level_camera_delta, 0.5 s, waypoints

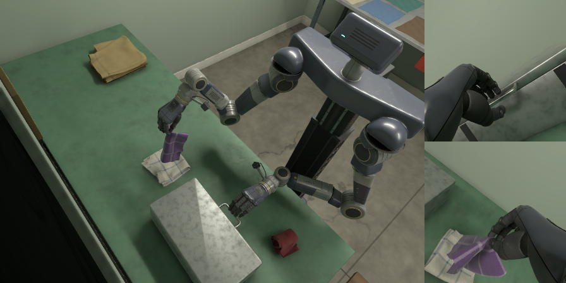R -74 979 758, -6 100 -4, -77 -7 -63, 0, tips 14 47 122, 22 57 126, 4 56 124, -13 52 122, -27 54 110. L 193 1113 494, -61 64 -46, 51 77 39, 22, tips 15 -28 124, 21 -65 125, 4 -65 125, -13 -66 122, -27 -68 109. Base. Camera 2041, 8 80 59, 100 -10 0

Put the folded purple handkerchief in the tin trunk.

R500500500t504521489i499484494m500494498r500500500l500500500 L493508495500500500501t501500500i500500500m500500500r500500500l500500500
